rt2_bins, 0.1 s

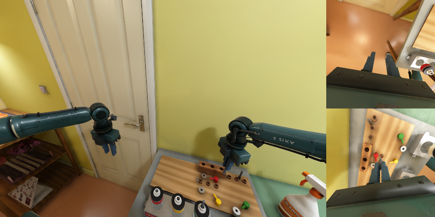R 519 -139 154, 0 0 -100, -87 -49 0, 6. L 401 380 191, 1 0 -100, 0 -100 0, 31. Base. Camera 117 28 588, 86 28 -42, 31 -95 0

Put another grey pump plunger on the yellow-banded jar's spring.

0 113 142 132 128 128 128 242 128 128 128 128 128 128 183 128 128 128
